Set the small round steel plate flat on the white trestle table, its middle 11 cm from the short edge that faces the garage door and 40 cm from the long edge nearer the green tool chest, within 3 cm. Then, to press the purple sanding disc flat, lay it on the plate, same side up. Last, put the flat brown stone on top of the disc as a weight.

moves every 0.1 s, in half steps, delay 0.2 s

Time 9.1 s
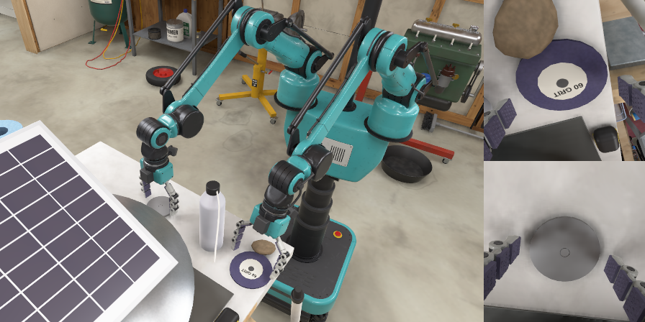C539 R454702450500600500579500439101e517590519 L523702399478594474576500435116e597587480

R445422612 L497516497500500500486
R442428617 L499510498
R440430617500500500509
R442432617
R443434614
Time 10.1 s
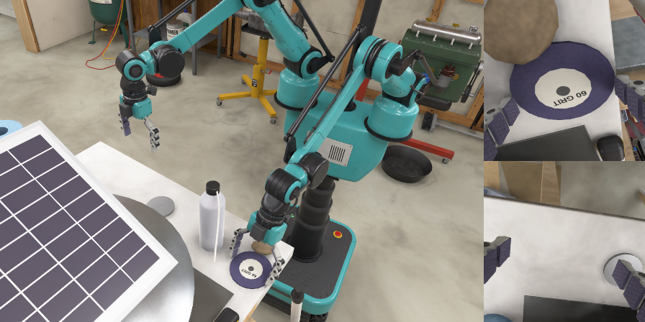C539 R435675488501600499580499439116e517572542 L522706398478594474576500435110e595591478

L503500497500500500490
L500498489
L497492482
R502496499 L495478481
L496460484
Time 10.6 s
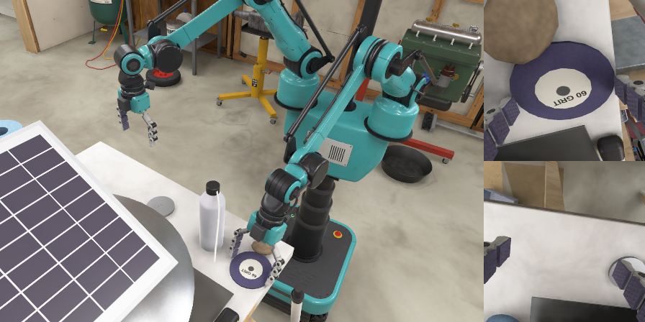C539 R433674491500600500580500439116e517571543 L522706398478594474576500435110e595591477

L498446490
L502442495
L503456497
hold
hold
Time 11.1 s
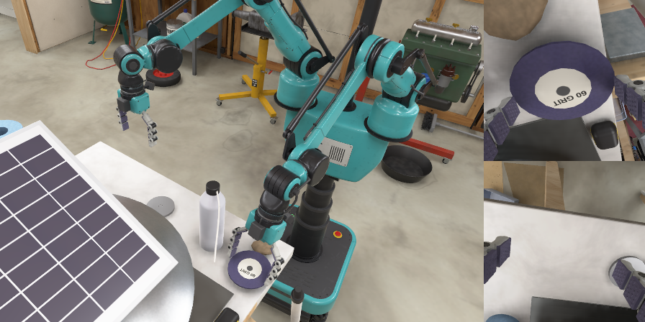C539 R433674491500600500580500439116e517571543 L520700394478594474576500435110e596590478

hold
hold
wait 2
L507496529500504500500
L510496560500506500500
L513496600500510500500
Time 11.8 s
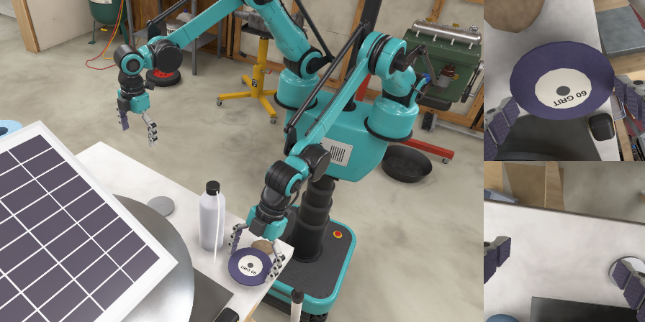C539 R433674491500600500580500439116e517571543 L521697394478594474576500435110e597588478

L509496629500512500500
L498496644500514500500
L487496649502516499500
L466498646502516499500
L446498639502516499500
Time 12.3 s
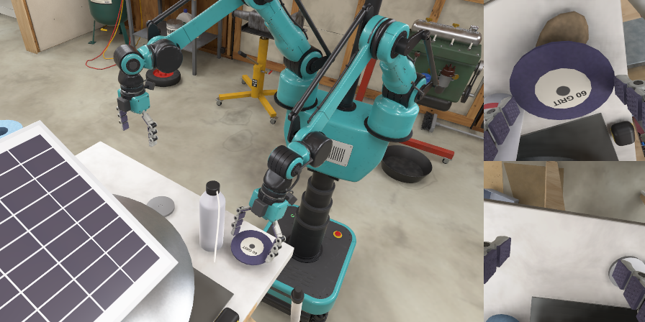C539 R433674491500600500580500439116e517571543 L522697412476594475572500430110e598580486

L422498625502516499500
L401496609502516499500
L382498589502516499500
L370498569501516502500
L361498550501516502500
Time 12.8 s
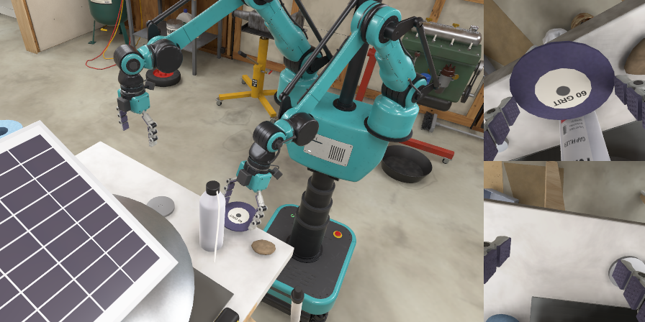C539 R433674491500600500580500439116e517571543 L510697438474594478564499423110e594576497

L355496537501516502500
L352496523501516502500
L351496513499516503500
L350496505499516503500
L357498502500516504500
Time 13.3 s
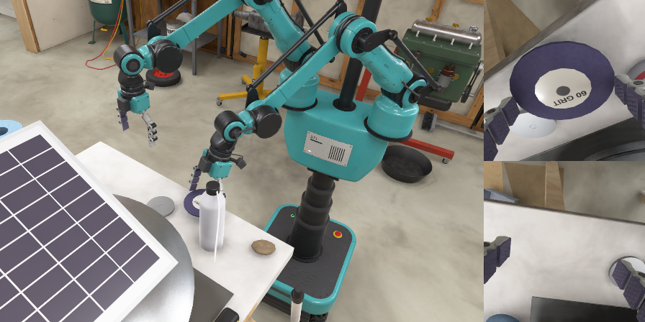C539 R433674491500600500580500439116e517571543 L483698449473595482555500417110e581587501

L384512500500512504500
L416528500500510504500
L453534501
L478532500
L496520500
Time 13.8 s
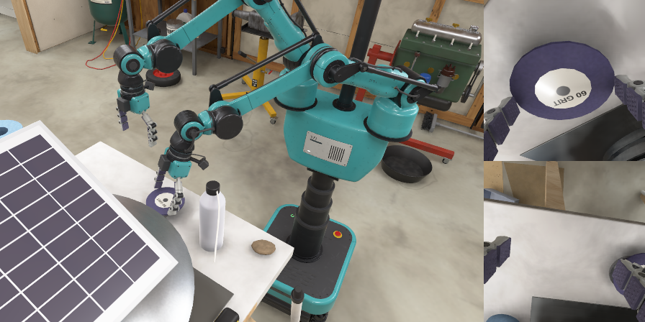C539 R433674491500600500580500439116e517571543 L457700450471594484547500412110e569610500

L502510499498500501510
hold
hold
hold
hold
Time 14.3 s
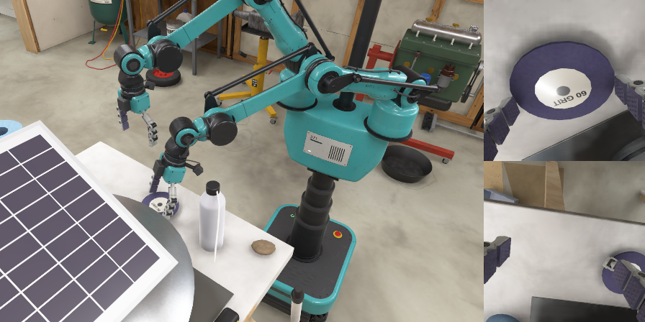C539 R433674491500600500580500439116e517571543 L454704450470594484546500411110e568616500

hold
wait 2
L503482501
L505466502
L519446504501502502500
L538434505501506502493
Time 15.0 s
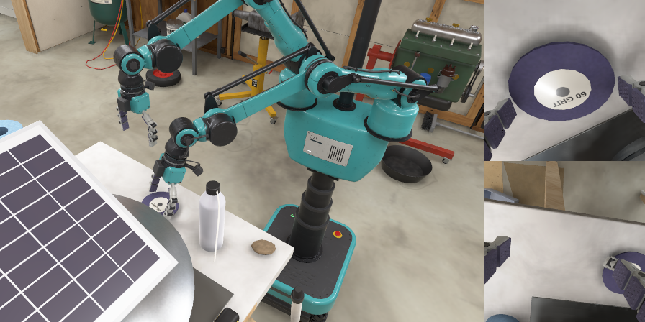C539 R433674491500600500580500439116e517571543 L454705449470594484546500411116e568616500

L574444508500512500500
L608460512500518500488
L631476516500522500500
L644484517502524499494
L647488514502524499500
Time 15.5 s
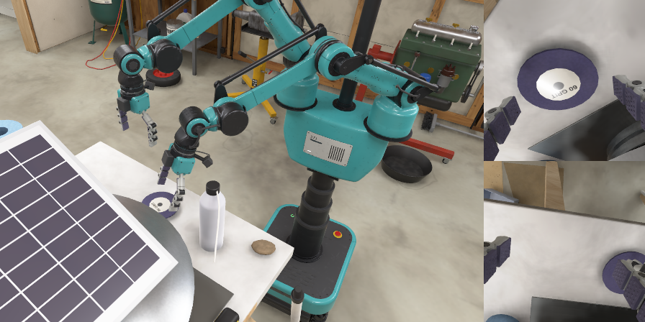C539 R433674491500600500580500439116e517571543 L462695450469594485542500409104e574599501

L648490505501524497495
L645492487501524497500
L640492467501524497493
L630492443501524497500
L620490423499524498500
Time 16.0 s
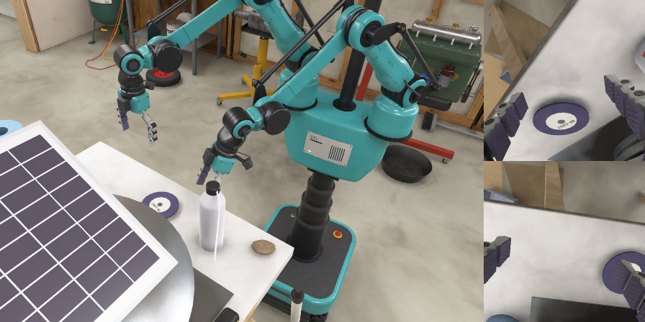C539 R433674491500600500580500439116e517571543 L490693452466594491526500404093e588579500

L614490411500524500500
L611490405500524500500
L611490404500524500500
L608492402499526498500
L606494403499526498500
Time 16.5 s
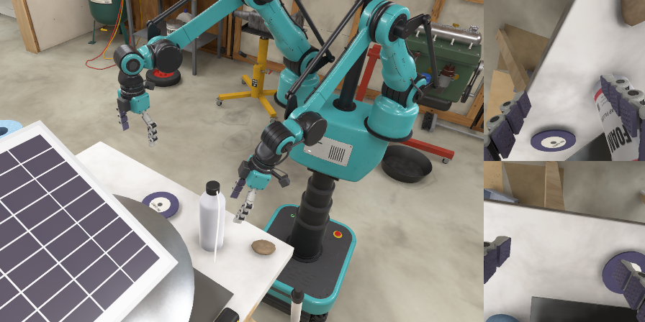C539 R433674491500600500580500439116e517571543 L514692437465594497510500401086e600573493

L599502406499526498500
L574516426500518500500
L545528450
L520524475500504500500
hold
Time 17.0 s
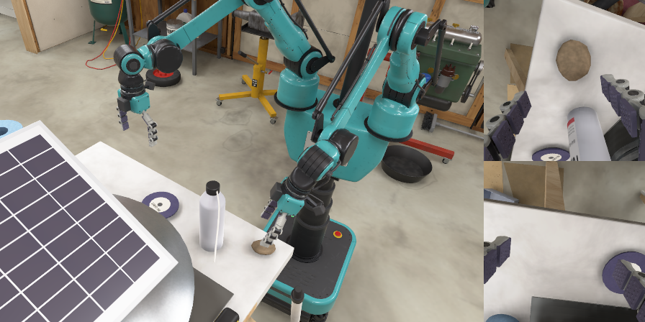C539 R433674491500600500580500439116e517571543 L533692419466594502493500400086e608575484

hold
hold
L504498500
hold
hold
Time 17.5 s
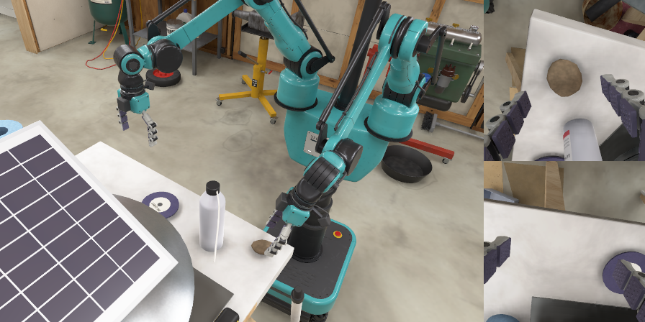C539 R433674491500600500580500439116e517571543 L535695415466594503491500400086e607577481

L497512499500504500490
L491528499500506500482
L489536500500506500500
L490534502
L494522502
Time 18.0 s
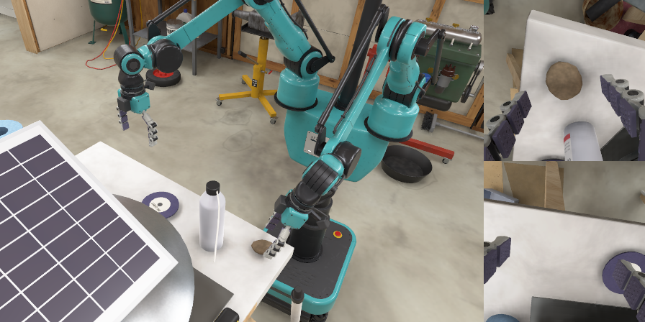C539 R433674491500600500580500439116e517571543 L534698415466594504489500401081e607579480

hold
hold
L503498501500500500468
hold
hold
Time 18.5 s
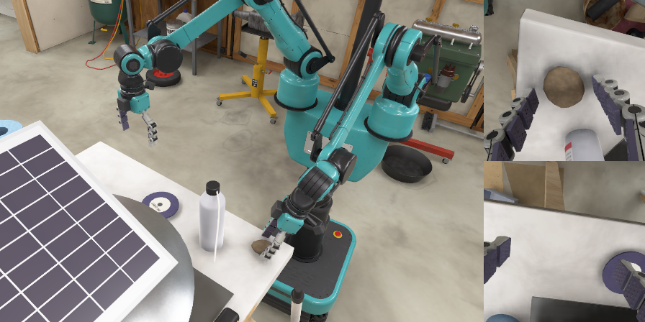C539 R433674491500600500580500439116e517571543 L533702415466594504488500401069e605582478

hold
L503494501
L502478499
L502460499
L503448501
L503448503
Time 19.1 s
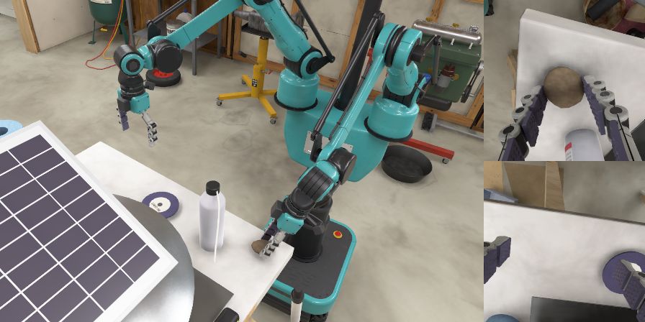C539 R433674491500600500580500439116e517571543 L533702415466594504488500401047e605582478

L503462503
L503478501
hold
hold
hold
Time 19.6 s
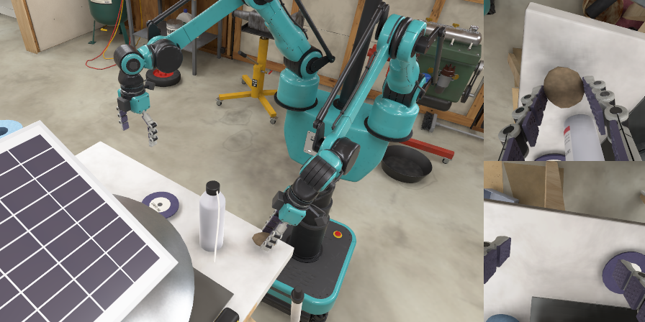C539 R433674491500600500580500439116e517571543 L533694415466594504488500401047e607578481

hold
L484496519
L463496538
L435494564500498500500
L418494581
L405494593500496500500
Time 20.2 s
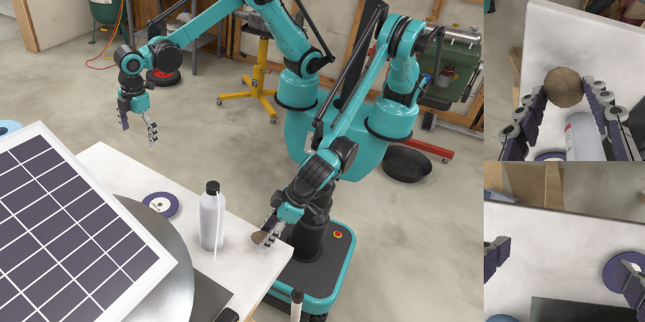C539 R433674491500600500580500439116e517571543 L531694417466594504488500401047e606578482

L400494597
L395494594501496502500
L393494589
L383494573501496502500
L376494557
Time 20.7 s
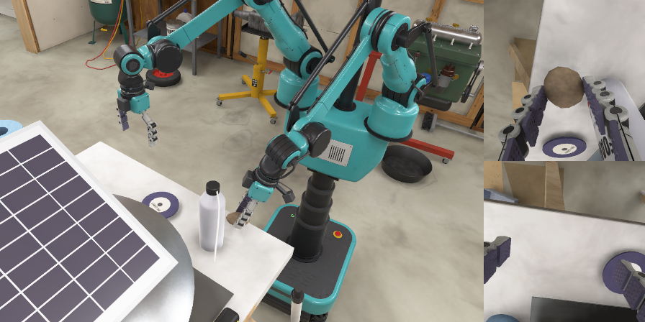C539 R433674491500600500580500439116e517571543 L512693434467594503490500400047e598577490

L368494540499496503500
L363494529
L361494524499496503500
L362492521
L364494520499496503500
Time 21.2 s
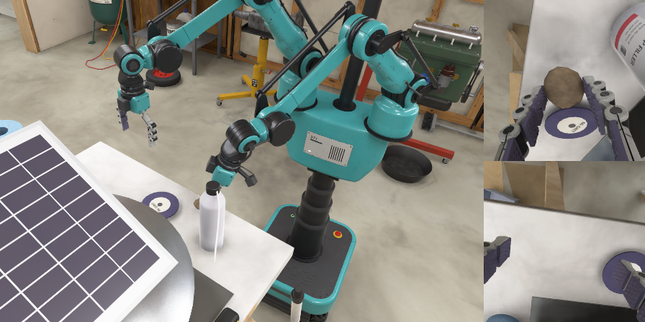C539 R433674491500600500580500439116e517571543 L487693445467594503493500400047e587585494

L372498519499496503500
L399512516
L432528511
L464534506
L486532503
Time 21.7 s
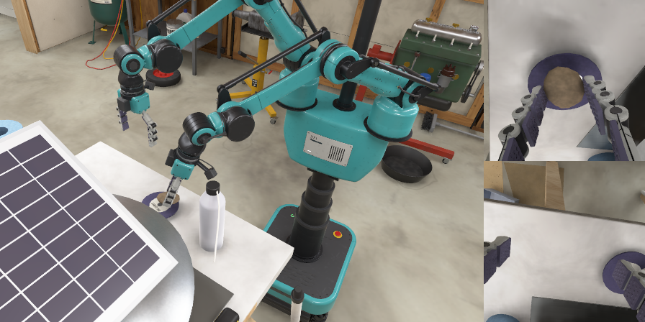C539 R433674491500600500580500439116e517571543 L461693449467594502495500400047e574604496

L498518501
hold
hold
hold
hold
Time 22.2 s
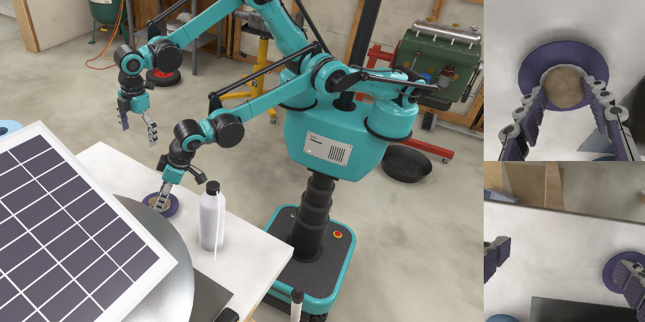C539 R433674491500600500580500439116e517571543 L456699450466594501495500400047e571612495

hold
L504498500500500500521
hold
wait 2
L503496501
hold
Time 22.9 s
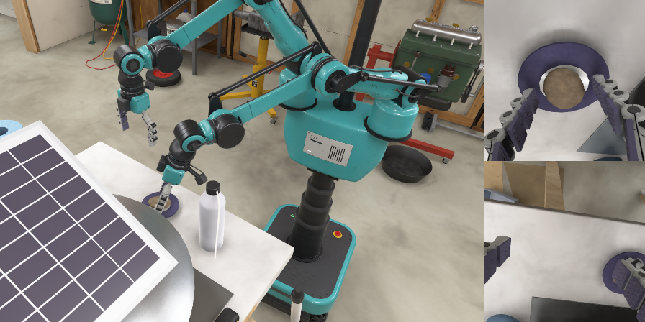C539 R433674491500600500580500439116e517571543 L456700450466594502495500400068e571613495

L503484501
L503464501
L513440506500500500510
L529418514
L552412525500500500526
L575416533
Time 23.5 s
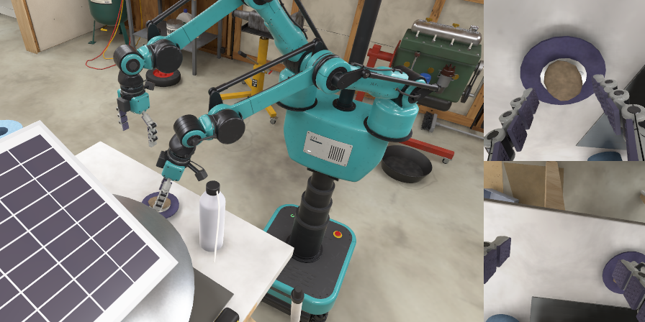C539 R433674491500600500580500439116e517571543 L456694450466594502495500400071e571610496

L591426540500500500519
L596432542
L588442539500500500512
L572454532
L551468521
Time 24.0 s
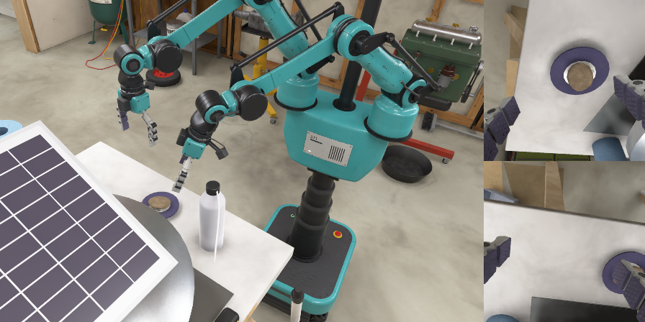C539 R433674491500600500580500439116e517571543 L471679457465594501495499400112e581587501

L528482513
L513490506
R503496501
hold
hold
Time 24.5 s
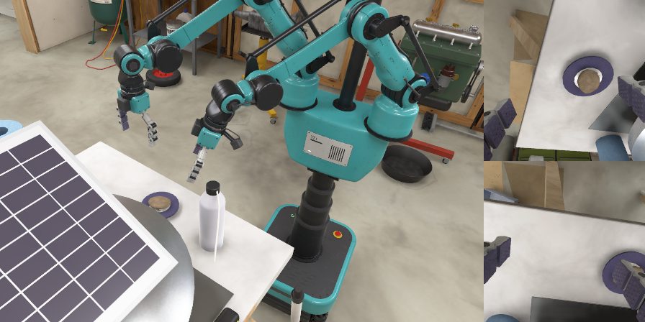C539 R433674491500600500580500439116e517571543 L479675460466594501495499400116e589577504

hold
hold
hold
hold
hold
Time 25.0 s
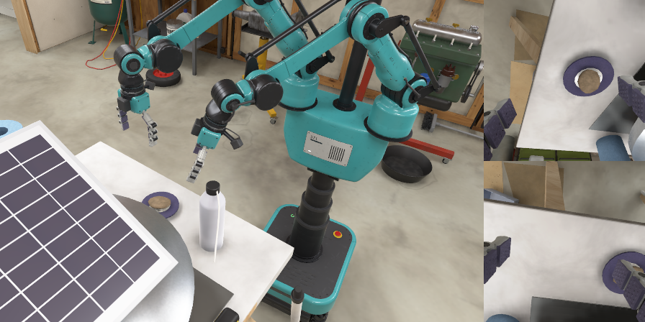C539 R433674491500600500580500439116e517571543 L479675460466594501495500400116e589577504

hold
hold
hold
hold
hold
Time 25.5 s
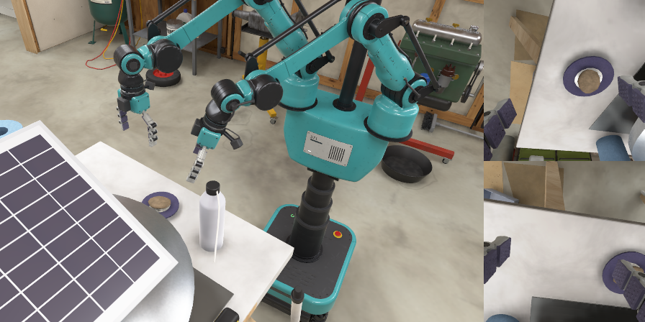C539 R433674491500600500580500439116e517571543 L479675460466594501495500400116e589577504

done
